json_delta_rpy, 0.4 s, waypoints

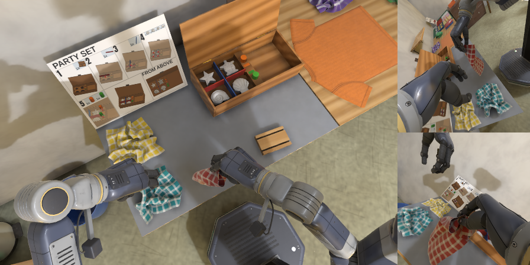R 395 80 268, 37 29 -88, 84 30 45, 0, tips 16 38 126, 24 51 126, 9 51 128, -10 43 56, -22 41 51. L 432 277 322, 1 0 -100, -1 100 0, 40, tips 14 -20 124, 24 -74 125, 7 -74 125, -10 -40 66, -22 -39 60. Base. Camera 303 173 946, 29 -14 -95, -47 -88 -1

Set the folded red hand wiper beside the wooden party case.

{"right": {"position": {"x": 99.1, "y": -127.5, "z": -8.7}, "rotation": {"roll": 8.3, "pitch": -7.2, "yaw": -6.4}, "thumb": {"thumb_x": 1.5, "thumb_y": 20.8, "thumb_z": -7.1}, "index": {"index_x": -2.6, "index_y": -8.0, "index_z": -3.0}, "middle": {"middle_x": -3.3, "middle_y": -11.0, "middle_z": -5.6}, "ring": {"ring_x": -0.1, "ring_y": 0.2, "ring_z": -0.1}, "little": {"little_x": 0.6, "little_y": -0.6, "little_z": 0.6}}, "left": {"position": {"x": 0.1, "y": -0.2, "z": 0.2}, "thumb": {"thumb_x": 0.2, "thumb_y": -0.6, "thumb_z": 0.4}, "index": {"index_x": 0.0, "index_y": 0.3, "index_z": 0.0}, "middle": {"middle_x": 0.0, "middle_y": 0.4, "middle_z": -0.1}, "ring": {"ring_x": 0.0, "ring_y": 0.1, "ring_z": 0.0}, "little": {"little_x": 0.2, "little_y": 0.0, "little_z": 0.1}}, "base": {"forward": 0.0, "left": 0.1, "turn_left": 0.0}}
